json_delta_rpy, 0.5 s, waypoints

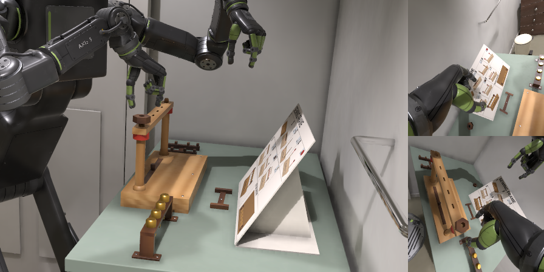R 361 21 279, 0 -1 -100, 33 94 -1, 37, tips 15 11 124, 15 82 125, 6 44 74, -10 40 66, -22 39 59. L 491 248 386, -1 -14 -99, -98 20 -2, 39, tips 15 -10 125, 15 -84 126, 6 -44 74, -10 -40 66, -22 -39 59. Base. Camera 1242 -960 547, -56 79 -25, 80 59 7

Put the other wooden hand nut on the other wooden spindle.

{"right": {"position": {"x": 51.9, "y": -20.9, "z": 29.5}, "rotation": {"roll": 0.4, "pitch": 0.1, "yaw": 25.5}, "thumb": {"thumb_x": 0.0, "thumb_y": 0.1, "thumb_z": 0.0}, "index": {"index_x": 0.0, "index_y": 0.1, "index_z": 0.0}, "middle": {"middle_x": 0.0, "middle_y": 0.0, "middle_z": 0.1}, "ring": {"ring_x": 0.0, "ring_y": 0.0, "ring_z": -0.7}, "little": {"little_x": 0.2, "little_y": 0.3, "little_z": 0.2}}, "left": {"position": {"x": -18.3, "y": 111.7, "z": -40.1}, "rotation": {"roll": 3.8, "pitch": -0.8, "yaw": -3.6}, "grip": 0.37, "thumb": {"thumb_x": -0.4, "thumb_y": -2.2, "thumb_z": 0.1}, "index": {"index_x": -0.2, "index_y": 1.5, "index_z": -0.4}, "middle": {"middle_x": 0.0, "middle_y": -0.5, "middle_z": -0.2}, "ring": {"ring_x": 0.0, "ring_y": 0.0, "ring_z": -0.2}, "little": {"little_x": 1.0, "little_y": 0.0, "little_z": 0.0}}, "base": {"forward": 0.1, "left": -0.1, "turn_left": 0.0}}
